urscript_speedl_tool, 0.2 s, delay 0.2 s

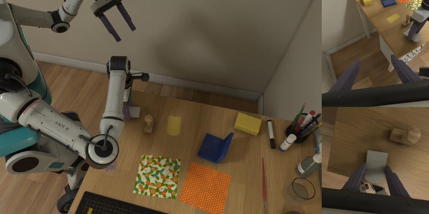R -143 813 593, 0 100 0, -7 0 -100, 54. L -160 640 890, 52 76 -39, -60 0 -80, 87. Camera 846, 0 80 60, 100 1 0

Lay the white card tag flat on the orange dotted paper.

speedl(in_tool([-0.008, 0.026, -0.002, 0.00, 0.00, 0.00]), a=5) # right
rq_move(151) # right
speedl(in_tool([0.000, 0.000, 0.000, 0.00, 0.00, 0.00]), a=5) # left
rq_move(82) # left
